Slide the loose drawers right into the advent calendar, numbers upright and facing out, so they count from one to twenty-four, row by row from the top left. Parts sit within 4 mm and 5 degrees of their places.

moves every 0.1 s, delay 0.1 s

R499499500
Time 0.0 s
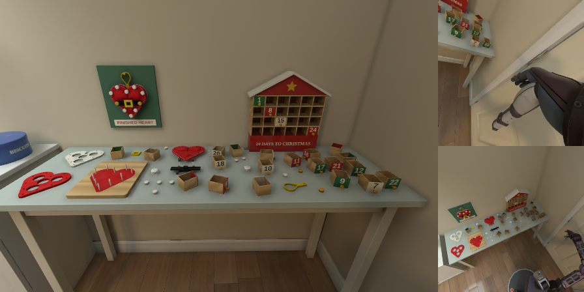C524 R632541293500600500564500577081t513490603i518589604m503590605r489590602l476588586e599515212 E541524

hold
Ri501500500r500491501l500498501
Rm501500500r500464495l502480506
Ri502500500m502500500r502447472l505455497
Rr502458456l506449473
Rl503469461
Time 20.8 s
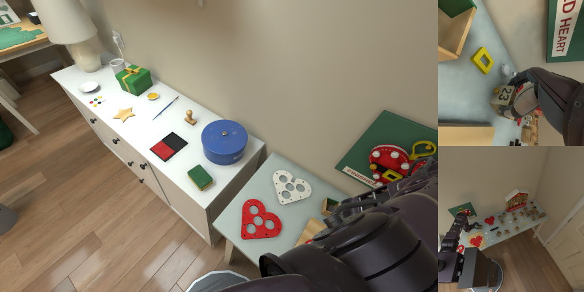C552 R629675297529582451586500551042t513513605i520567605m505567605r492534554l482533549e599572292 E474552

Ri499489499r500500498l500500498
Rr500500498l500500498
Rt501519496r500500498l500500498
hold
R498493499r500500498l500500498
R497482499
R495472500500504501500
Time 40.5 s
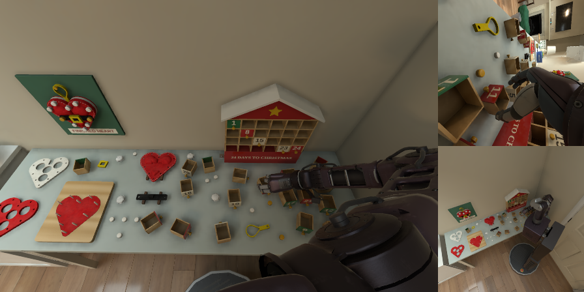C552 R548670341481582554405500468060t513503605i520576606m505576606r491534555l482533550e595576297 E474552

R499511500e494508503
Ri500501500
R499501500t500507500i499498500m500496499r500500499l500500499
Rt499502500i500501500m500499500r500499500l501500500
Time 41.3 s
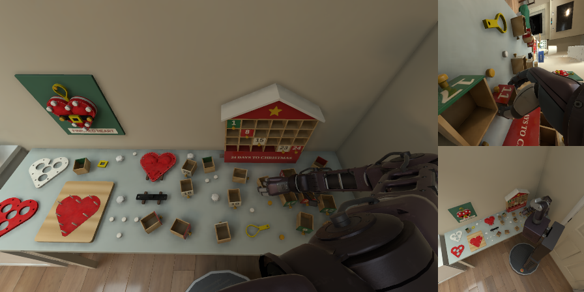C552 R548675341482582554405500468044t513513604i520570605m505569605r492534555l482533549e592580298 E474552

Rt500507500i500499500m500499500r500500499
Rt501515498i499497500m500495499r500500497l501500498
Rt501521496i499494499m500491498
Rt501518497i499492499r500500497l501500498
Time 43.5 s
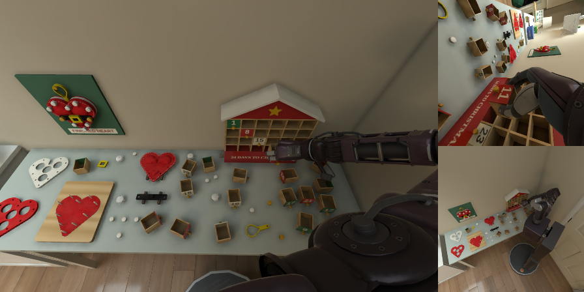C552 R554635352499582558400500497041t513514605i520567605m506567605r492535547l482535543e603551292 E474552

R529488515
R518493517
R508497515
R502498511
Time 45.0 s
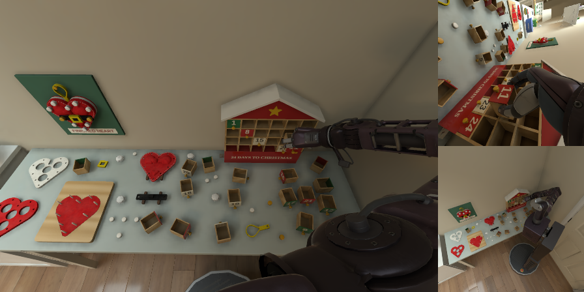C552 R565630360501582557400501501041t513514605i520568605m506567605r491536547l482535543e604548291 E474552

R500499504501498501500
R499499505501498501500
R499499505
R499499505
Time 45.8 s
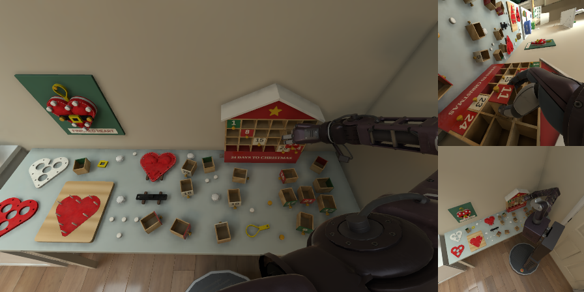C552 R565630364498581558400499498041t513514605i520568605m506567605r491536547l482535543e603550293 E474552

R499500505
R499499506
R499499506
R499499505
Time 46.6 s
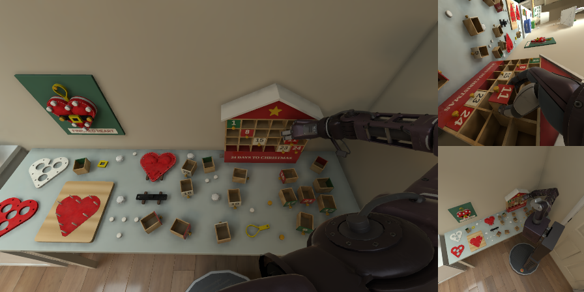C552 R566630369498581558400499498041t513514605i520568605m506567605r491536547l482535543e601553295 E474552

R499499505
R499500504
hold
hold
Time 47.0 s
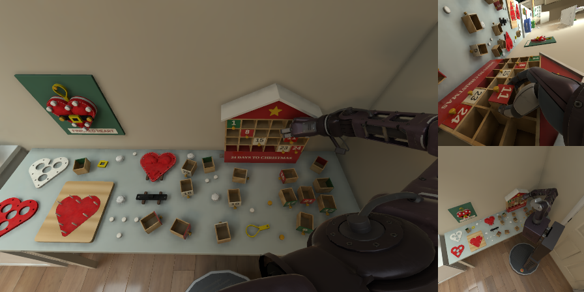C552 R566630371498581558400499498041t513514605i520568605m506567605r491536547l482535543e601554296 E474552

hold
Rt501509499i499495500m499495500
Rt500499500i500499500m500499500
Rt500498500i500502500m500502500
Rt500496500i500504500m500504500
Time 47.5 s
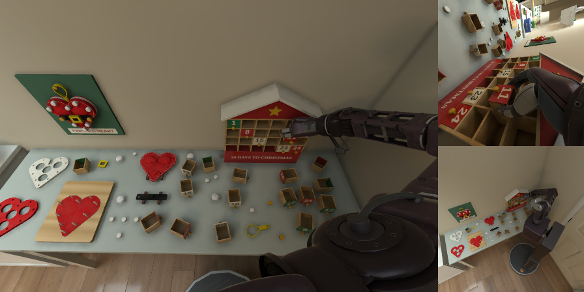C552 R566630371498581558400499498043t513512605i520568606m506568606r491536547l482535543e601554296 E474552

R499500497t500490500i500509500m500509500r500500501l500500501
R499500494i500507500m500510500r501497503l500500503
R499500487502500500500t499494500i500503500m500505500r500498505l500499503
R498499483504500500500t499499500m499500500r500499503l501497503
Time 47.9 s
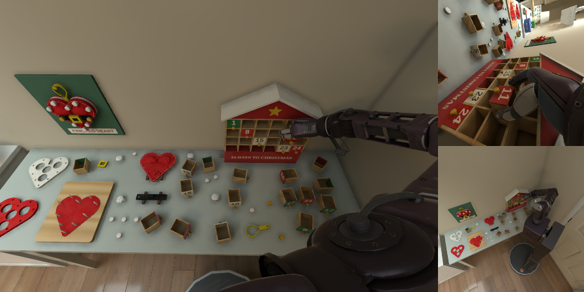C552 R566630370498581558400499498061t513503605i520576606m506578606r492534549l481535545e601554295 E474552

R499499481507500500500r500500502l501498503
R500500482509500500500m500498500r500500502
R506501488511501500500
R511502494512501499500r500500502l500500502
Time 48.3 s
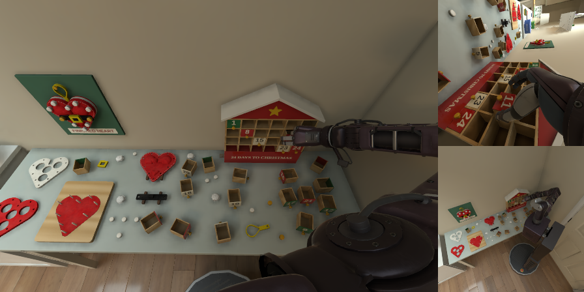C552 R566630363498575566400499498060t513503605i520576606m505576606r492534553l482533548e603550292 E474552

R514502499511501499500r500500502
R514502501510501499500
R509501506507501500500r500500501
R503500510504501500500
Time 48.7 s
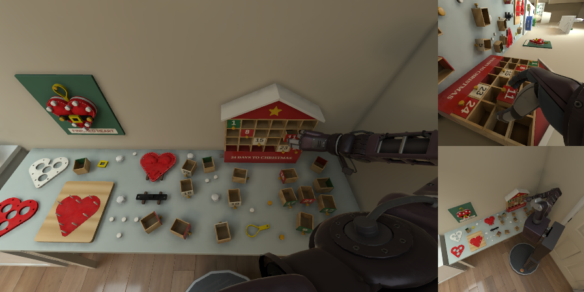C552 R572631363500564576400500500060t512503605i520576606m505576606r492534555l482533550e604550290 E474552

R499500514
R499500515
R499500514
R499499511
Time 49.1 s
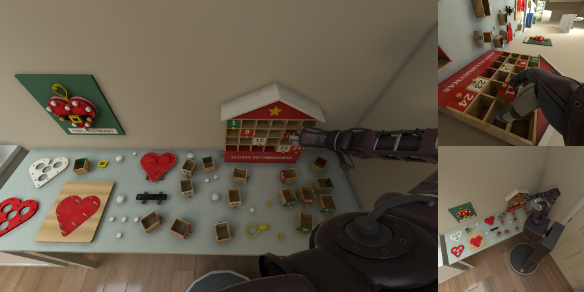C552 R572631369500563578400499501060t512503605i520576606m506576606r492534555l482533550e603552292 E474552

R499499508
R499499505
hold
hold
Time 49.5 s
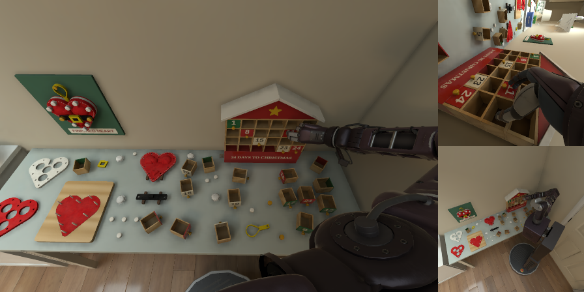C552 R572631372500563578400500500060t512503605i520576606m506575605r492534555l482533550e602553294 E474552

Rm499501500
hold
Rm498501500
R499499495
R499498485
R497494471
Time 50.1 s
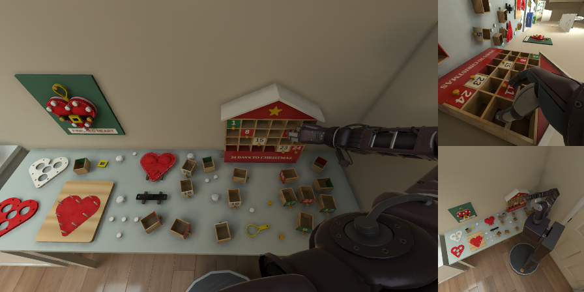C552 R572631370500563578400499500060t512503605i520576606m505576605r492534555l482533550e602553293 E474552

R496487459498502500500m501500500
R493475455495504500500
R490461458493506499500
R483453467491507499500
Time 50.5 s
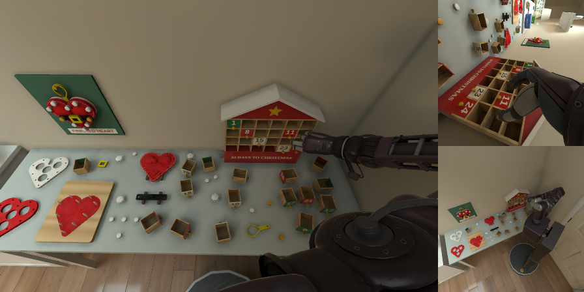C552 R571624355503566575400500504060t512503605i520576606m505576605r492534555l482533550e606544284 E474552

R475452475490509499500
R467462483490509499500
R461476490492508500500
R455493494493507501500e505532503
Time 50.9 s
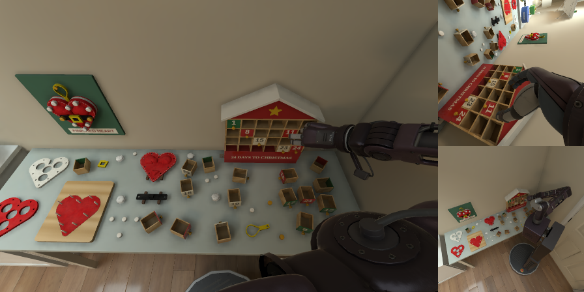C552 R562607345513575565401503516060t512503605i520576606m505576605r492534555l482533550e609532271 E474552

R449504498494506501500e501538522
R446511502495505501500
R443515505497505501500
R441519507498505501500
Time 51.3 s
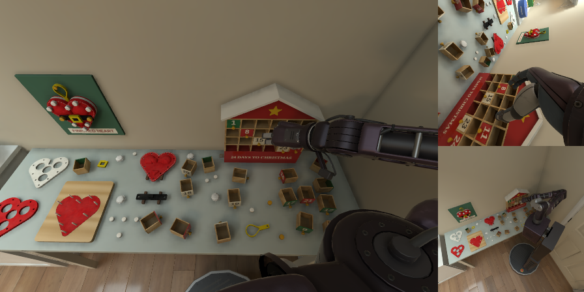C552 R542609344517580558403503524060t512503605i520576606m505576605r492534555l482533550e609546278 E474552

R441521509499504501500
R441523511499503501500
R442524511499503501500
R443525512
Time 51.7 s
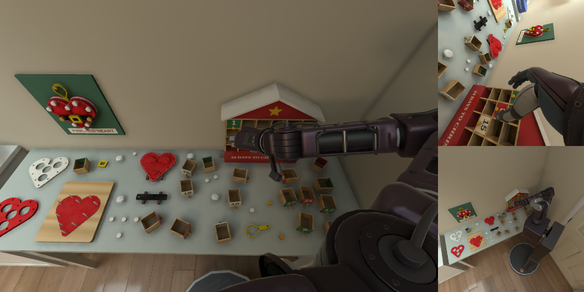C552 R519618348519581555404503529060t512503605i520576606m505576605r492534555l482533550e596555303 E474552

R443525512500502501500e446522543
R443526513500502502500
R444527513
R446531513500501501500
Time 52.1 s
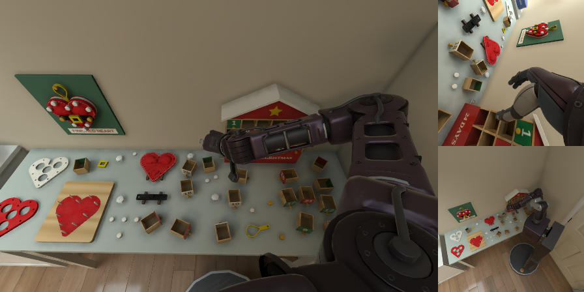C552 R496628353520582554405501533060t512503605i520576606m505576605r492534555l482533550e575564321 E474552

R449533513501502501500
R453538512
R457543510500501501500e450529502
R464545508500501501500e456528497
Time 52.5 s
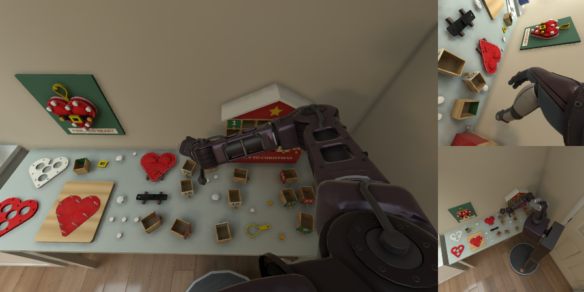C552 R476642358520582554406500535060t512503605i520576606m505576605r492534555l482533550e553576327 E474552

R474544506e465527492
R485537503e476523490
R493530501
R498521500
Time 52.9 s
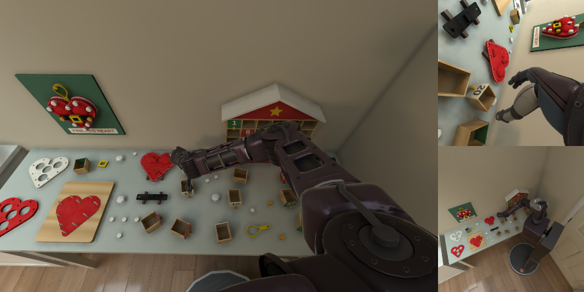C552 R467659360520582554407500536060t512503605i520576606m505576605r492534555l482533550e538586324 E474552

R500513500
R500506499
hold
hold
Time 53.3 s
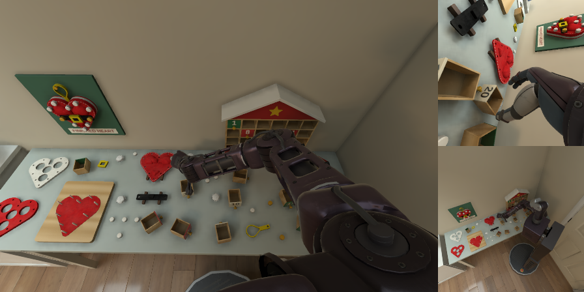C552 R466664361520582554407500536060t512503605i520576606m505576605r492534555l482533550e535590322 E474552

hold
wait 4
R500509499
R501519499
R500524498500500499500
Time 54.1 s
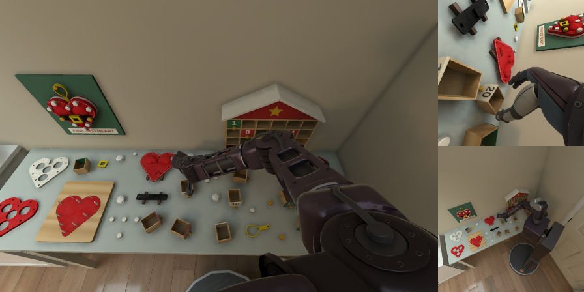C552 R467666361520582554407500536060t512503605i520576606m505576605r492534555l482533550e535591322 E474552

R499522498t500503500i500497500m500496500
R499516498
R500511499t500503500i500497500
Rt500503500i500499500m500498500
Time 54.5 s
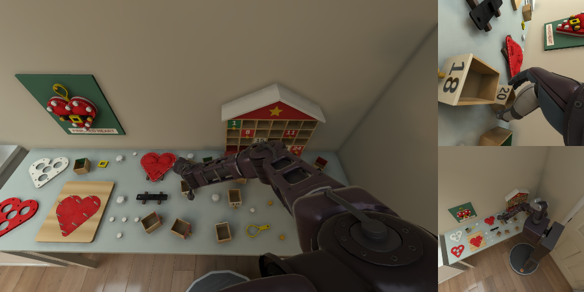C552 R467674360521582554407500536055t513505605i520573606m505572605r492534555l482533550e532596318 E474552

Rt500501500i500499500m500499500
Rt500505500i500498500m500497500
Rt500503500i500497500m500495500
Rt500503500i500491500m500495500
Rt500504500i500496500m500495500
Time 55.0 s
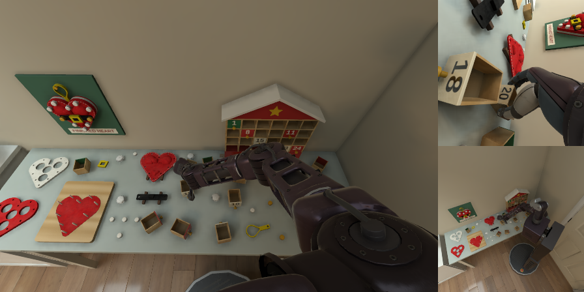C552 R467675361521582554407500536048t513510605i520571606m505569605r492534555l482533550e531597317 E474552

Ri500495500m500496500
Ri500498499m500498499
Rt501511499i499495499m500495499r500500498l501501498
Rt501518497i499492499m500492498
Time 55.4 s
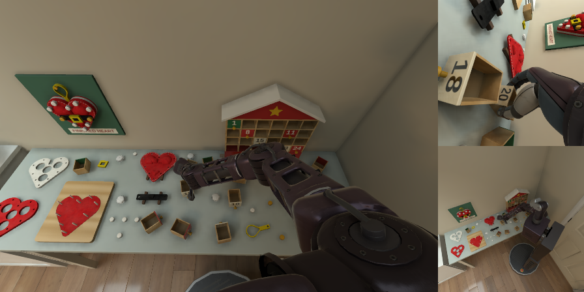C552 R467675361521582554407500536043t513510605i520566606m505566605r492534555l482533550e531597317 E474552

Rt501518497r500500497l501500498
Rt501519497i499490499m499490498l500500498
Ri499489498r500500498l500500498
Rt501519496r500500498l500500498
Rr500500498l500500498
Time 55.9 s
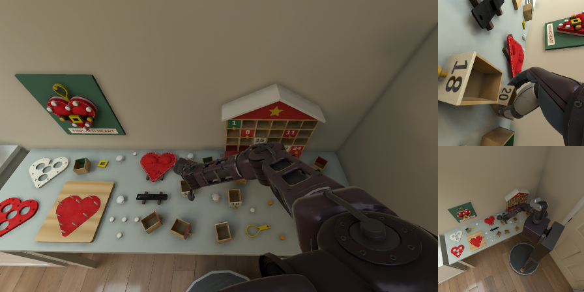C552 R467675361521582554407500536041t513512605i520565605m505565605r492534551l482533547e531597317 E474552

hold
R499498499i500491499r500500498l500501498
R501488498
R505477498500499500500e515484512
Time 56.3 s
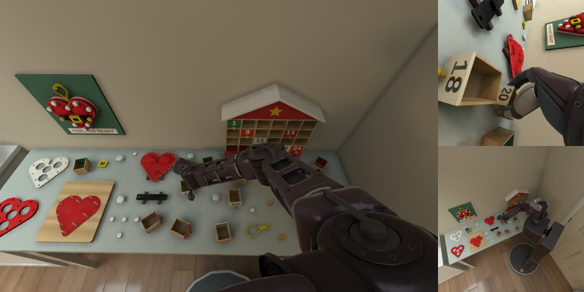C552 R467675361521582554407500536041t513511604i520565605m505565605r492533549l482534544e531597317 E474552

R519469496500496500500t500519497r500501499l500501499e532477515
R534468493500493500500e547474513
R550475489500490500500e560476505
R560483487500488500500e565478496
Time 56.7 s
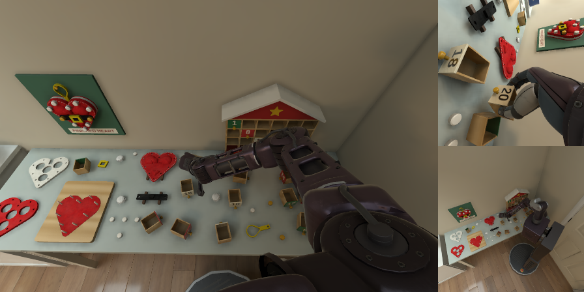C552 R476663359517582555404500529041t512511604i520565605m505565605r492534548l482535543e543589322 E474552

R565488487500488500500r500501499e567477488
R566489488500488500500e563476483
R567489489500488500500
R565489491500489500500
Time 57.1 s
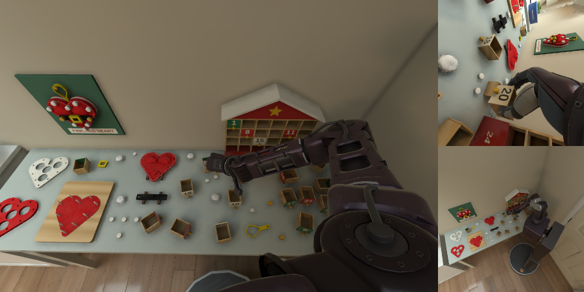C552 R501658355507582557401500513041t512511604i520565605m505565605r492535547l482535543e569579319 E474552

R558490497500491500500
R546492505500493500500
R531495513500496499500
R516497517
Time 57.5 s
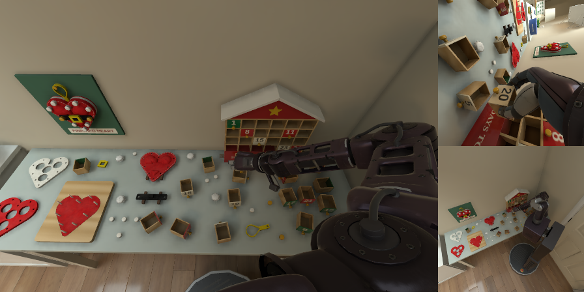C552 R523654355500582558400499501041t512511604i520565605m505565605r492535547l482535543e587571309 E474552

R505498515
R501499510
hold
hold
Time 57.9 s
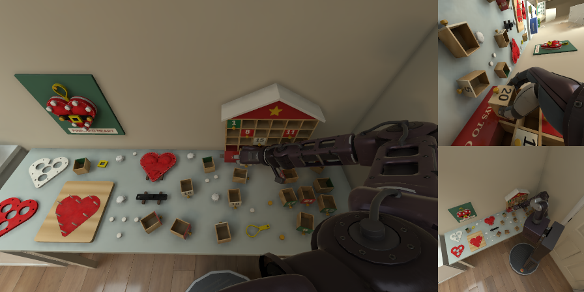C552 R526654360500582558400500500041t512511604i520565605m505565605r492535547l482535543e588570309 E474552

hold
hold
hold
hold
Rt502520496i499490498m500490497r499501500
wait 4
R498500500
hold
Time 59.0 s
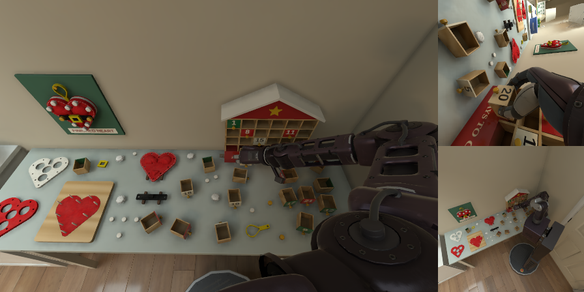C552 R526654360500582558400500501041t513511604i520565605m505565605r491536547l482535543e587570309 E474552

hold
hold
R499499501
R499498503501500500500
R499498504
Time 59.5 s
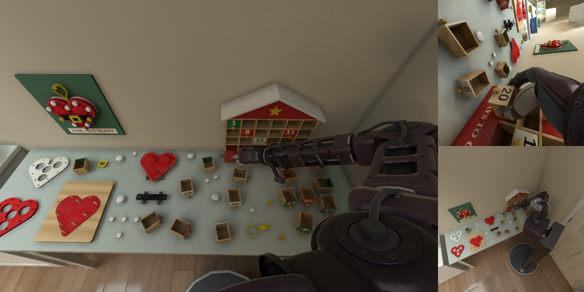C552 R525654360500582558400500501041t513511604i520565605m505565605r491536547l482535543e587570309 E474552

R499499505
R499499506501501500500
R499499505
R499499505
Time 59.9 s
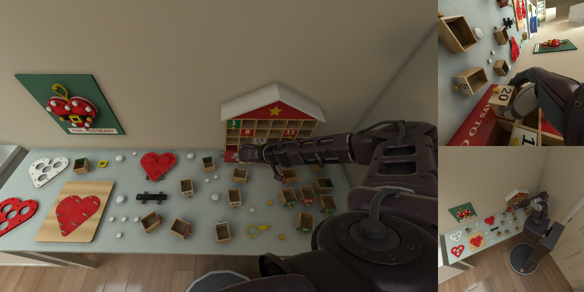C552 R525653363501581558400500501041t513511604i520565605m505565605r491536547l482535543e587571309 E474552

R499499505
R499500505
R499499505
R500499505
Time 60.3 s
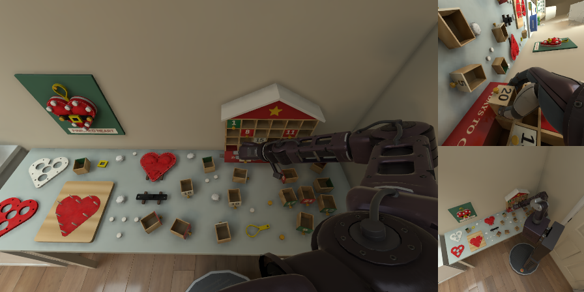C552 R525654365501581559400500501041t513511604i520565605m505565605r491536547l482535543e586571310 E474552

R500499505
R499499505
R499499505
R499499505
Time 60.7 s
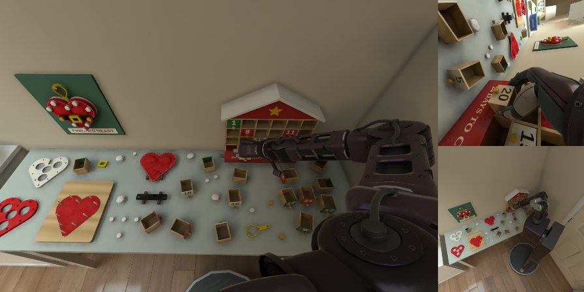C552 R525653367501581559400500501041t513511604i520565605m505565605r491536547l482535543e585572311 E474552

R499499505
R499499505
R499499505
R499499504
